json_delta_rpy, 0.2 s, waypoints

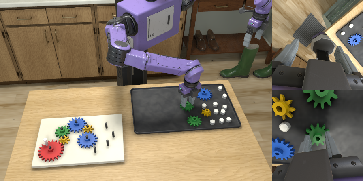R 507 -171 904, 0 0 -100, -24 -97 0, 36. L 556 211 1125, 0 0 -100, 0 -100 0, 94. Base. Camera 1094 -1007 1912, -55 48 -68, 66 75 -1

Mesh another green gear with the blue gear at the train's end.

{"right": {"position": {"x": -0.7, "y": -0.3, "z": -5.3}, "rotation": {"roll": 0.1, "pitch": -0.1, "yaw": 0.0}}, "left": {"position": {"x": -0.2, "y": -0.2, "z": 0.2}}}
